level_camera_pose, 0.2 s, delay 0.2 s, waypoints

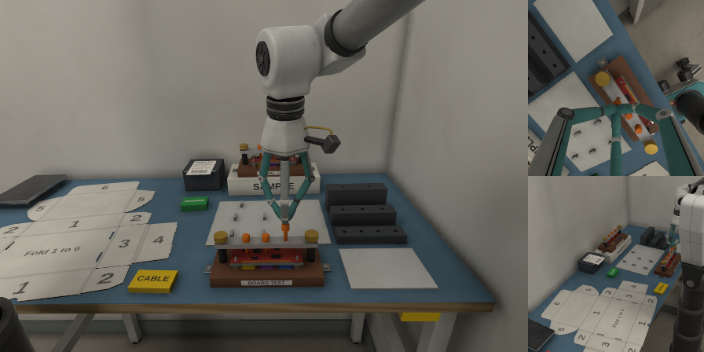R 31 306 495, 0 99 11, -91 5 -42, 0, tips 0 -4 200, 5 4 200, -6 4 200. Base. Camera 435, -2 41 91, 100 4 0
R508577374500599511409505458000t500500500i500500500m500500500 B500500500

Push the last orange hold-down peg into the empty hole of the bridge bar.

R508578374500600501409500458000t500506498i493495497m506496497
